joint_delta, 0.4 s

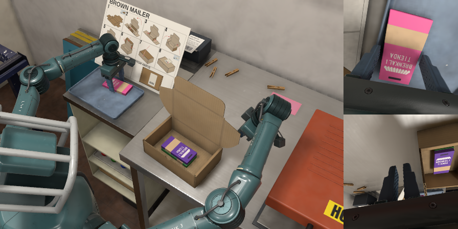R joints 116 35 -100 47 -55 96 -72, 592 -265 167, 11 41 -91, -99 4 -10, 10. L joints 104 40 -99 60 99 -95 -59, 583 333 27, 2 0 -100, -98 -20 -2, 66. Torso joints 267. Base. Camera -92 -545 1041, 51 43 -75, 64 -77 0

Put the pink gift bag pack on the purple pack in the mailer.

R499495500493500502498500 L491494497488504498494489 T499 B500500500
